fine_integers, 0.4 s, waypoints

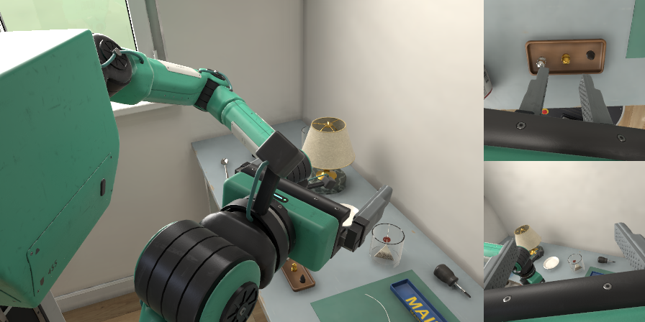R 496 -31 533, 49 86 -12, 86 -50 -10, 110. L 441 321 106, 5 1 -100, 25 -97 0, 36. Base. Camera 475 -404 786, -17 83 -53, 98 15 -8
49593,-3132,53333,-17151,-8871,-14313,11000,44093,32087,10640,-31101,-3948,-771,3563,0,0,0

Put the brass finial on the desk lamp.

49565,-3139,53348,-17152,-8874,-14304,11000,44783,32195,9519,-31138,-4090,-70,3563,15,7,-4
